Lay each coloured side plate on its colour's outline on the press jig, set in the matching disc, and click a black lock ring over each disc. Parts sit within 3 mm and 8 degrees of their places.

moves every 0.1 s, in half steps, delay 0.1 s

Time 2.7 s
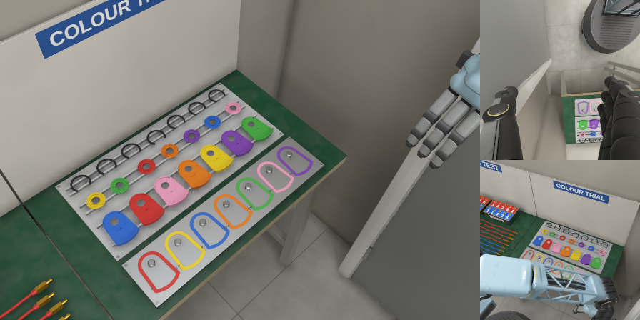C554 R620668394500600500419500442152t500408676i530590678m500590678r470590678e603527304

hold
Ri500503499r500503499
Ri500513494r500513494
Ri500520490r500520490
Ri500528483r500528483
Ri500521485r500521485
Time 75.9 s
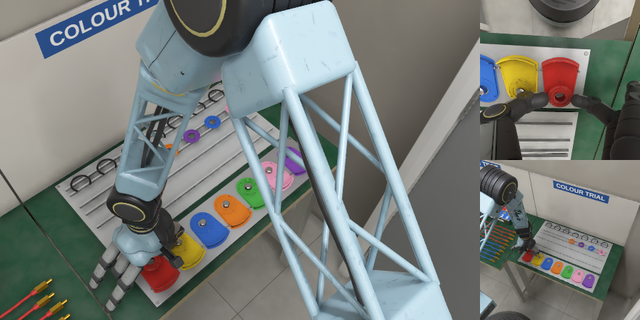C554 R468733349498600498428497431037t500469658i530620661m500529660r470618662e508554337

R500510500i500498501
R500514500
R500516500
R500512500
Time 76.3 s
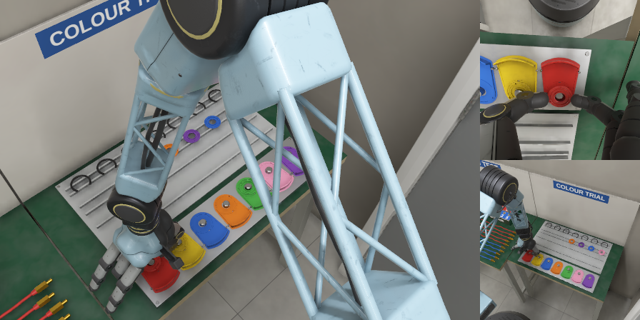C554 R468734349498600498428497431037t500469658i530619662m500529660r470618662e507556338

R500508500
Rm500498499
hold
hold
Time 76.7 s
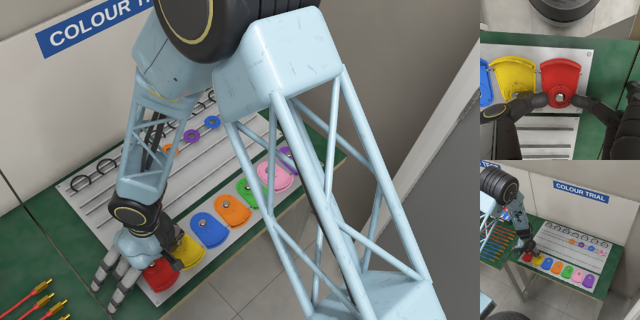C554 R468736349498600498428497431036t500469658i530618662m500528660r470618662e505557338

Rm500499500
Rm500500501
Rt500499500m500501500
Rm500502500
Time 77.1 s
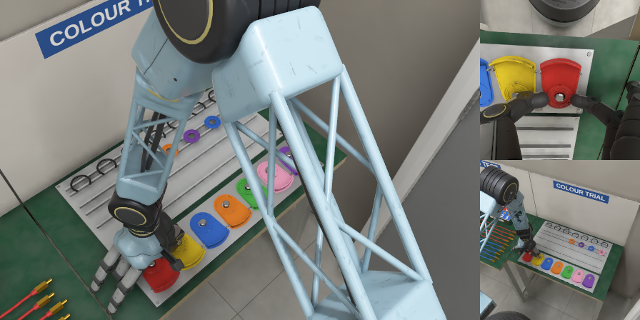C554 R469736349498600498428497431036t500469658i530618662m500528660r470618662e505557338

Rt500498500
Rt500497500i500501499m500503500r500501499
Rt500496500i500503498m500504500r500504497
Rt500497500i500505497m500503500r500505496
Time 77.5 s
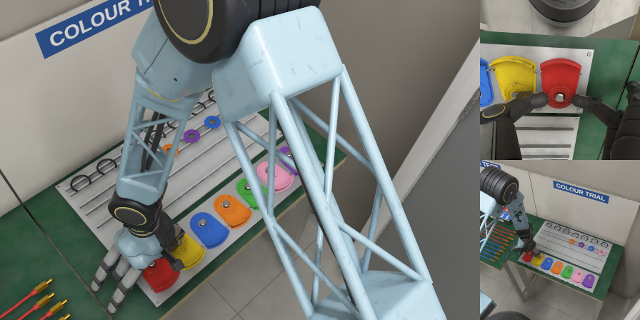C554 R469736349498600498428497431039t500468658i530619662m500530660r470618662e505557338

Ri500504497
Ri500502498r500503498
R500494500i500502498
R500486500i500504496r500501499
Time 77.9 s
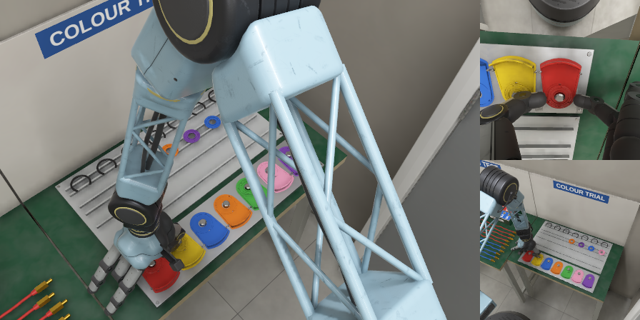C554 R469736349498600498428497431045t500465658i530622660m500533661r470624658e505557338

R502474504
R501464510
R501466530i500503497r500504496
R502480558r500503497
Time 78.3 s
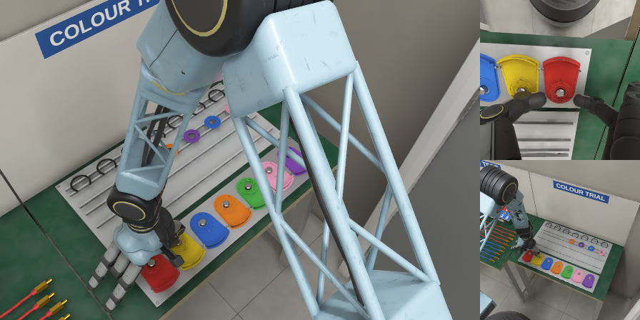C554 R469732350498600498428497431045t500465658i530622660m500533661r470621660e509554338

R504494587
R504500605r500503497
R505500615i500503497r500503497
R505500619
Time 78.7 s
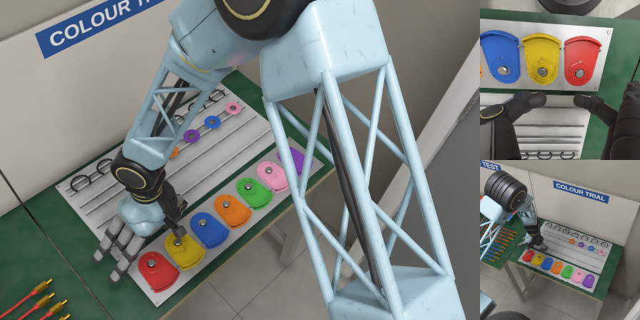C554 R469729365498600498428497431045t500465658i530621660m500533661r470620661e519557345

R505500617r500503497
R505500617502500500500i500503497r500503497
R505500617r500503497
R505502619502500498500i500503497r500503497
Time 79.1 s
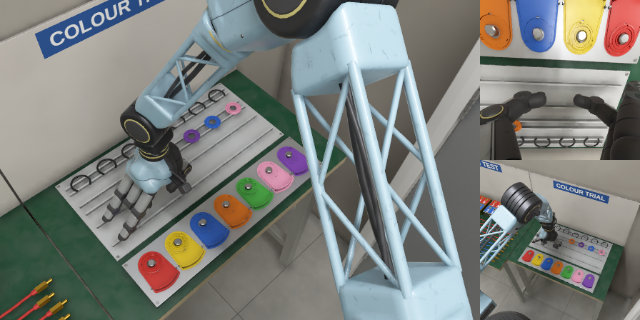C554 R470729389498600497428497431045t500465658i530620661m500533661r470618662e529566354

R505502617i500503497r500503497
R503506615i500503497
R504512603i500503497
R504522585
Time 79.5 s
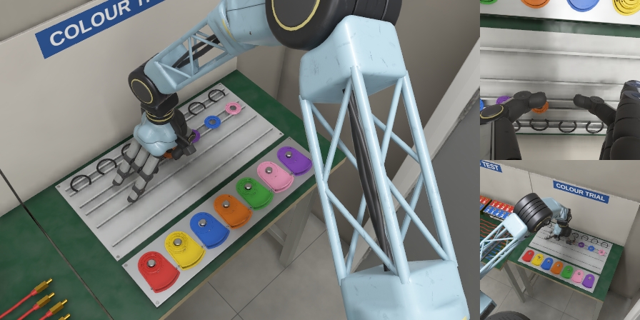C554 R471729413499600497428498431045t500465658i530617663m500533661r470616665e534577362

R501524556r500506495
R499518528
R499508510
Ri500506495r500505496
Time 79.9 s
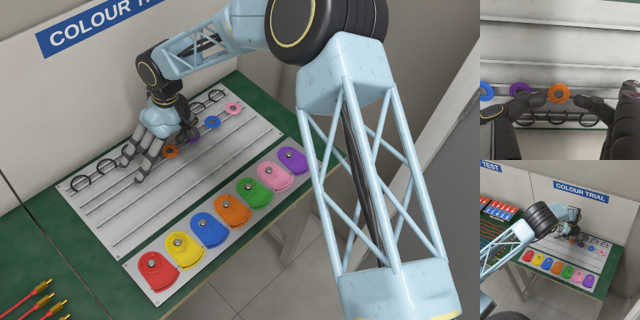C554 R472734425499600497428497431045t500465658i530616665m500533661r470617664e534587366

R500500500502500500500r500505496
Rr500505496
Ri500505496r500504496
R500500500i500505496
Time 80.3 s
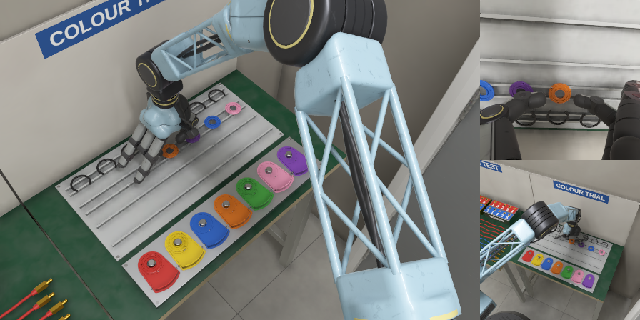C554 R472734426499600498428498431045t500465658i530618663m500533661r470622660e534587366

R500504500i500505496
R498508500i500504496
R498512500e504510504
R498514500t500504500m500498500
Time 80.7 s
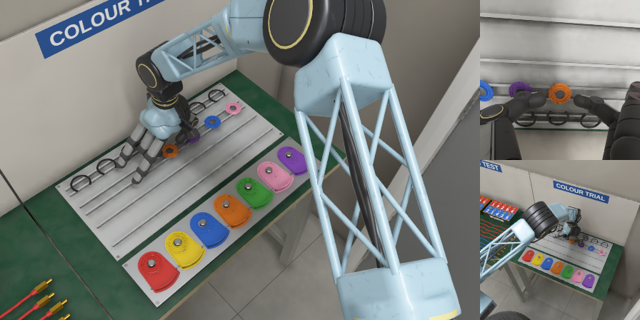C554 R472735426499600499428498431045t500465658i530623659m500533661r470624657e533588366

R500512500t500507500m500494500
R500508498
Rt500505500m500494500
Rt500499500m500499500
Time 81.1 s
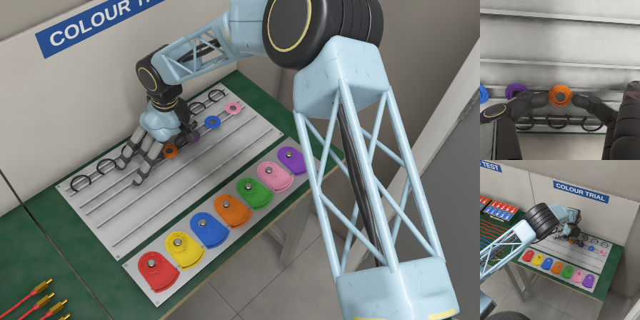C554 R471737426499600499428498431036t500470658i530621660m500529661r470624657e534590367

Rt500500499i500503498m500496498r500498502
Rt500501498i500499501m500495497r500493506
Rt500502499i500496503m500495498r500493506
R500494500i500495504m500497499r500492506
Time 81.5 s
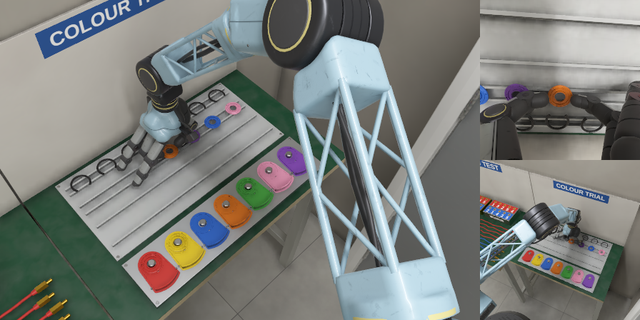C554 R472737426499600499428498431035t500469658i530622660m500528660r470622659e534589367

R500486500t500502499r500492506
R502472498i500496503m500498499
R507460495i500497502m500498500r500498502
R518460484i500499501r500501499
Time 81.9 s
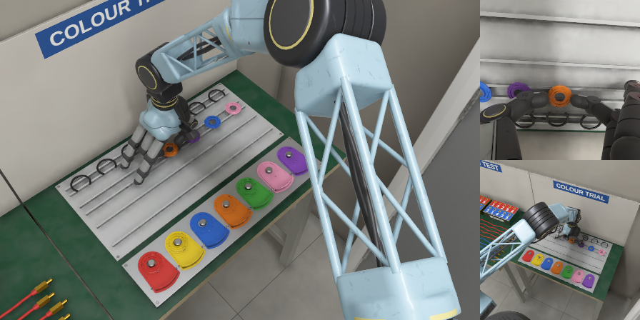C554 R472735426499600499428498431035t500469658i530617664m500528660r470613666e534587367

R533474465t500501500m500498500r500503498
R549492448i500501499r500503498
R560498437i500503498r500503498
R565500432r500502498
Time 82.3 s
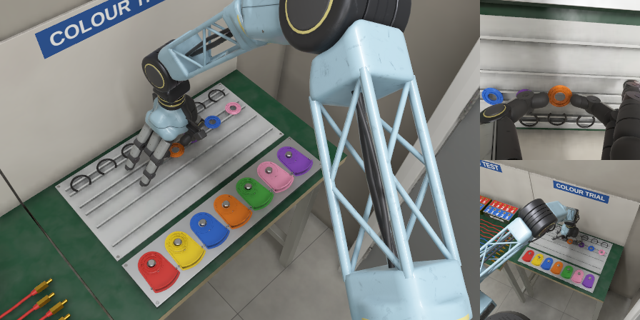C554 R478729419499600499428498431035t500469658i530616665m500528661r470615665e538578363

R567500430i500501499m500499499
R569500430498500500500i500501499
R567498430
R567500430498500502500i500501499r500501499
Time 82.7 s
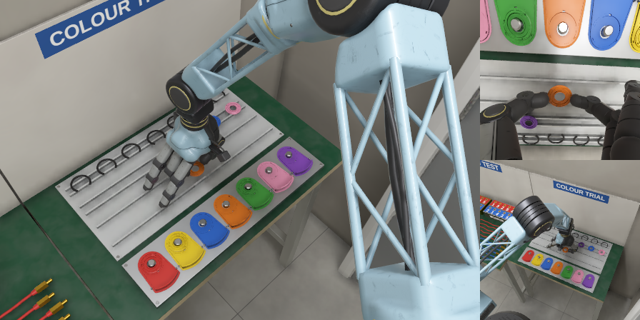C554 R491729406498600499428498431035t500469658i530618663m500528660r470617663e545568359

R567504430
R560510439r500501499
R547514450
R531518467
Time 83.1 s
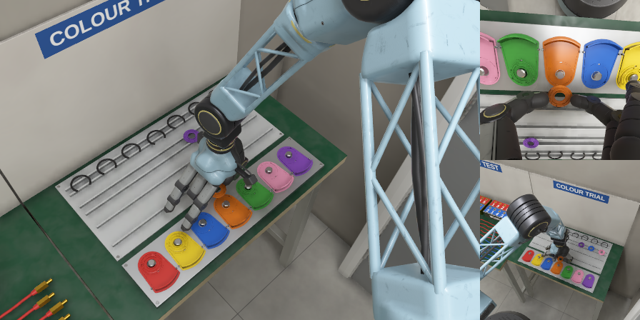C554 R504730392497600499428497431035t500469658i530618662m500528660r470618662e550560355

R518514482
R507508493
hold
hold
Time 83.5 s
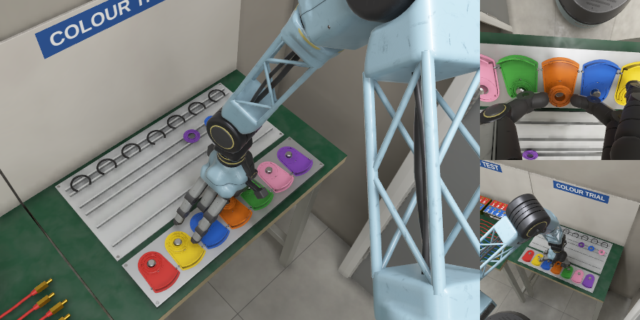C554 R509733387497600498428497431035t500469658i530618662m500528660r470618662e550560354

hold
R500504502
R500510502
R500514502
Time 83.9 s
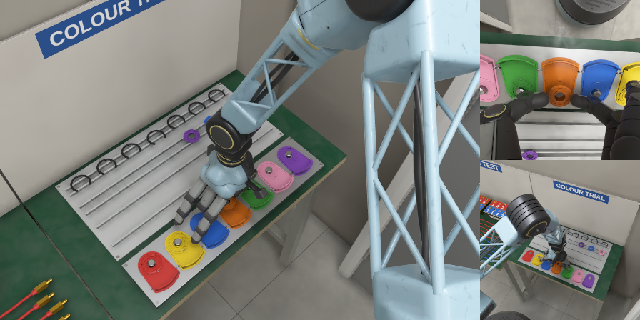C554 R509733387498600498428497431035t500469658i530618662m500528660r470618662e550560354

R500516500
R500512500
R500508500
hold
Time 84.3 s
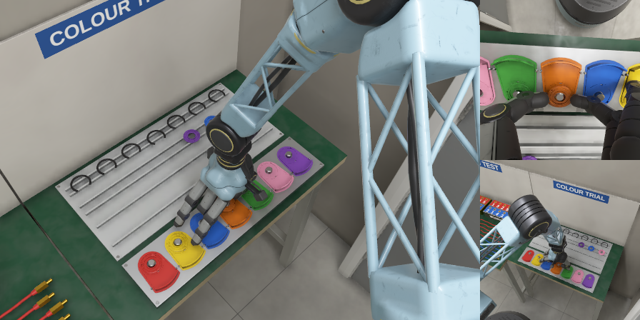C554 R509736387498600498428497431035t500469658i530618662m500528660r470618662e549563356

Rt500501499m500499500
hold
hold
hold
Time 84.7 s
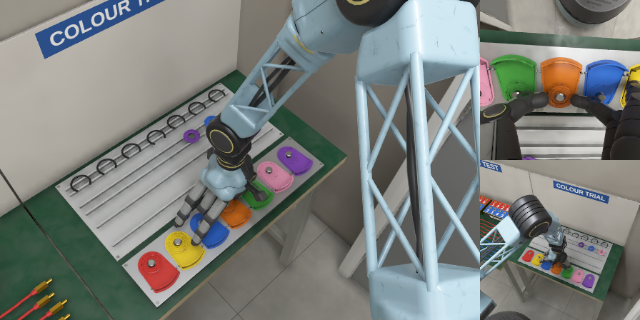C554 R509736387498600498428497431035t500470658i530618662m500528660r470618662e549563356

Rt500500501m500500499
Rt500499501
Rt500498500m500501500
Rt500497500i500501499m500503501r500501499
